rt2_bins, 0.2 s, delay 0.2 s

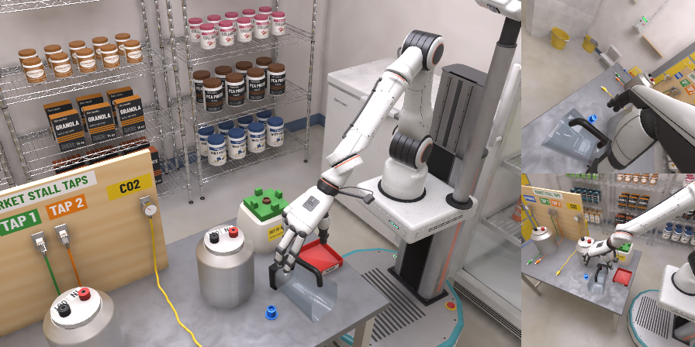R 578 144 196, 4 -8 -100, 98 22 2, 136, tips 21 -16 175, 34 148 177, 9 149 178, -14 57 93, -31 56 85. Base. Camera 1150 932 1120, -40 -73 -56, -88 48 0

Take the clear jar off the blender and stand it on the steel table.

0 125 140 130 108 124 128 0 128 128 128 128 128 128 128 128 128 128 128 128 128 128 128 128 128 128
